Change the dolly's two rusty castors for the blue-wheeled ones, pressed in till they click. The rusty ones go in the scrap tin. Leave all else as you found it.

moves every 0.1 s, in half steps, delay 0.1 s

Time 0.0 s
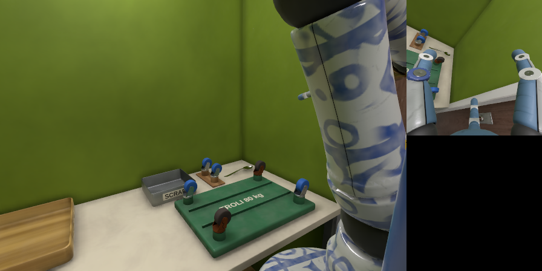C515 R593510419491529595596477517142t500418647i571541647m429541647e531477317

hold
B500497504
B500490516
B500481532
B501472548
B502464560
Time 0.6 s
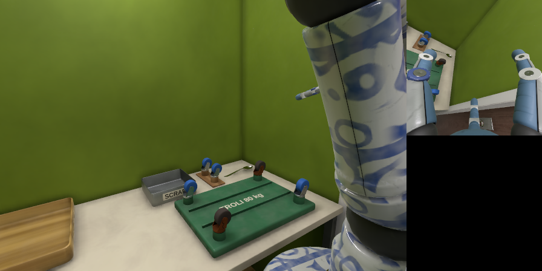C515 R591510422485529594595477522142t500418647i571541647m429541647e535477316

B503459569
B503456573
B502456574
B502459570
B502463562
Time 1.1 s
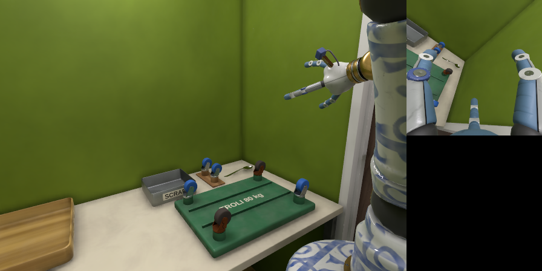C515 R583510432462529588586477545142t500418647i571541647m429541647e553477316

B502470551
B501478537
B500488521
hold
hold
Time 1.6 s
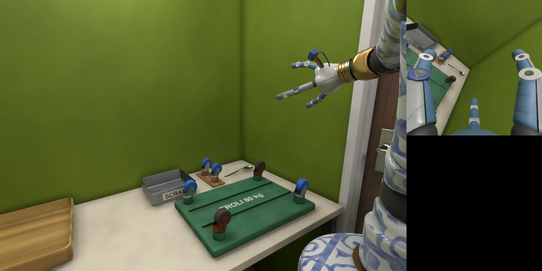C515 R577510437450529581579477557142t500418647i571541647m429541647e566477318

hold
hold
hold
hold
R497516508497500499500t500503500i498499500m502499500
R496538518496500497500t500508500i493496500m507496500
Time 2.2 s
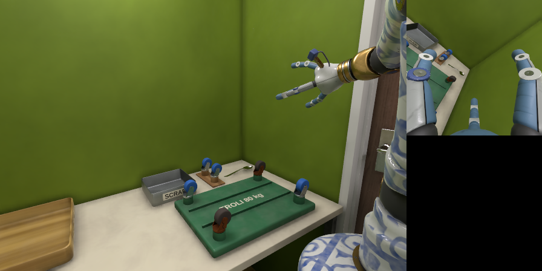C515 R577510436450529582579477557142t500418647i571541647m429541647e566477318

R495562530491502496500t500512500i490494500m510494500
R491578536488502495500t500511500i491495500m509495500
R490590541485502492500t500508500i491495500m509495500
R491594543482502491500t500506500i491495500m509495500e546480559
R490596546479502490500t500505500i491495500m509495500
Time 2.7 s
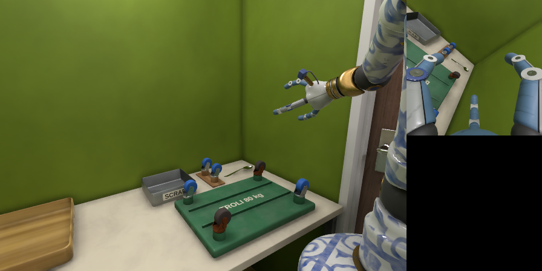C515 R575527444452537579579478558120t500432647i559534647m441534647e574472326

R490596546477504490500t500505500i491495500m509495500
R490596546476504488500t500506500i492496500m508496500
R489594544477502487500t500507500i497498500m503498500
R489594544478502489500t500508500i497498500m503498500
R490594546478504489500t500502500i494496499m506496499
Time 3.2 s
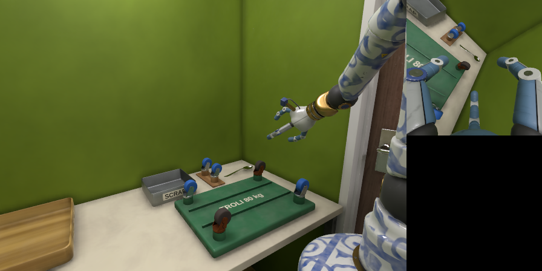C515 R572552456458556571578482560096t500441647i547528647m453528647e591469346

R489594548478504489500t500515499i475486495m525486495
R487594549481502489500t500500499i500500499m500500499
R484590548485502492500t500501500i506503501m494503501
R484584544487502493500t500495500i513507502m487507502
R487564536491502496500
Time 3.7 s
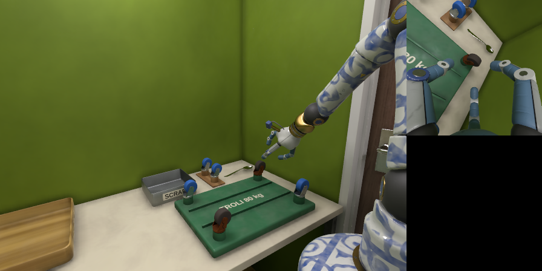C515 R569577468465571561578486561080t500448646i540523646m460523646e608477373

R491542527496502497500
R497520515
hold
hold
hold
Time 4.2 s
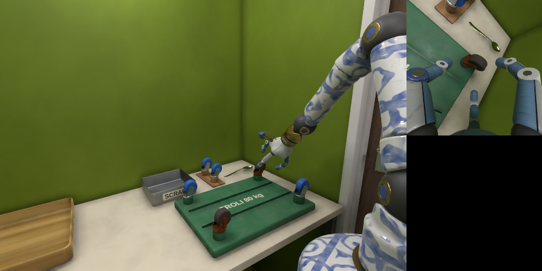C515 R566587473467574558578486561089t500447647i546526647m454526647e604482384

hold
R492522520t500503500i498499500m502499500
R486544539500502500500t500509500i493496500m507496500
R484550547t500512500i490494500m510494500
R486542539t500512500i490494500m510494500
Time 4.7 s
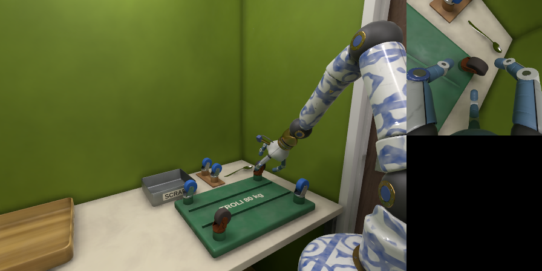C515 R564593479468574558578486561081t500452647i542524647m458524647e601484389

R490528525t500512500i489494500m511494500
R492518515t500512500i489494500m511494500
R496508506t500512500i489494500m511494500
R499502503t500512500i489494500m511494500
Rt500512500i489494500m511494500
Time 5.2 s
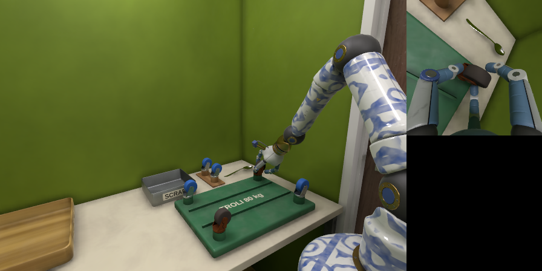C515 R562599483468574559578486560045t500471647i527515647m473515647e596490396

Rt500512500i489493500m511493500
Rt500507497i492495496m509495496
Rt500520489i475486484m526485484
R501498502t500532479i462478469m538478468
R500492500t500535478i460477466m541477465
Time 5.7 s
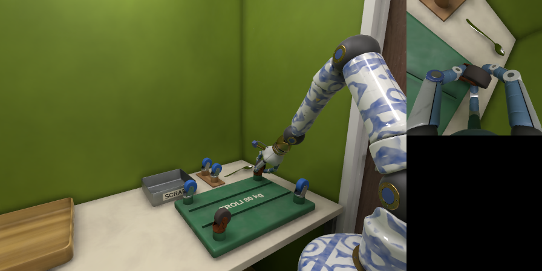C515 R562599483468574559578486561032t500476647i521512647m479512647e596490396

R502482499t500533479i461478468m540477467
R504470498
R505460497t500529482i469481474m537480469
R503458501i470481475m537479469
R503452501
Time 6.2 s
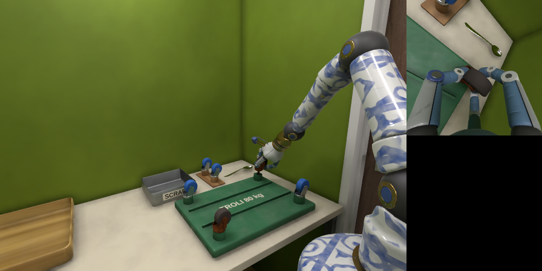C515 R562594483468574559579486560022t500482644i514509643m482512645e599488394

R501452502t500522488i475484482m531479476e575502484
R501462502t500520490i478486485m528481479e557504489
Rt500523487i474484481m531479475e529502494
Rt500526485i471482477m534477471
R499500498t500527484i469481475m536477469
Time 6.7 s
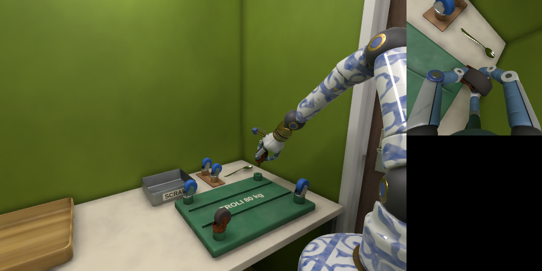C515 R562585484468574559579486560022t500481644i514509644m482511645e612488391

hold
Ri470482475m535476468
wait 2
R482494500
R457488500
R426488500
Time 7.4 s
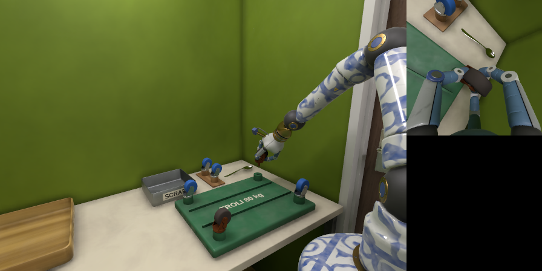C515 R561585483468574559579486560022t500481644i514509643m482511645e612488391

R403490500500498500500
R388496501
R386498500503498501500e397500506
R385498499503496501500i471482476m535475467e398504503
R385498499503496501500e414512504
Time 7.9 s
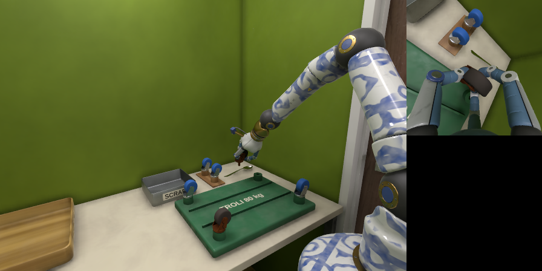C515 R537584483467574559578486561022t500481644i514509643m482511645e592487393

R386500500503496501500
R384500501503496501500
R385498499503496501500
R386498500503496501500
R384500501503496501500
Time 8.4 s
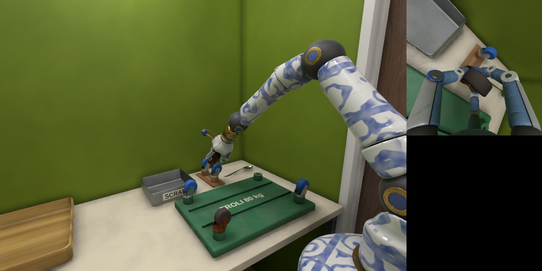C515 R506584482464573558576486564022t500481644i514509643m482511645e574493395

R386502500i471482477m535474466
R386502500504498503500
R386502500504496503500
R387506500
R397510501t499527484i472483478
